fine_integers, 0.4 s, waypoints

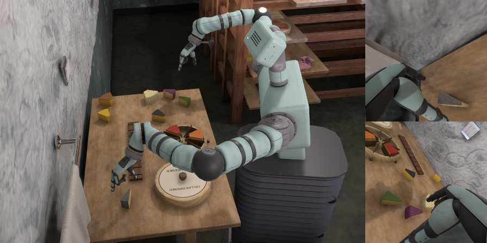R 461 -367 196, 0 0 -100, 76 65 0, 55, tips 13 -7 104, 13 85 105, 5 36 62. L 602 351 131, -5 5 -100, -71 -70 0, 55, tips 12 6 104, 13 -85 105, 6 -36 62. Base. Camera 269 1187 1098, 11 -77 -62, -99 -13 -2
46145,-36697,19572,13216,28489,-24,5463,1323,-664,10425,1305,8487,10522,532,3630,6183,60168,35066,13080,-28747,11958,971,5468,1239,648,10446,1263,-8524,10508,551,-3636,6244,0,0,0

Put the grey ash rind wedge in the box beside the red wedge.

46138,-36731,19511,13217,28501,-10,5518,1343,-643,10483,1301,8503,10554,533,3631,6195,60181,35026,11704,-31279,2623,134,5459,1244,645,10464,1269,-8479,10520,553,-3640,6192,-2,4,-5
